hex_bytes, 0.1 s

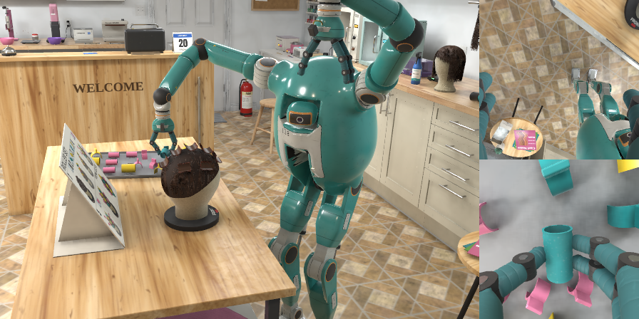R -301 674 1962, 0 100 2, 100 0 5, 22, tips 0 -20 145, 12 19 147, -12 19 147. L 229 226 1313, 0 100 0, -73 0 68, 126, tips 0 75 145, 12 -74 147, -12 -74 147. Base. Camera 722, 1 34 94, 100 -2 0

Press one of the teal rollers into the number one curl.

79682F73E8177EA800F24800800800800800800800800800800800800800800800000800800800800800800800800800800800800
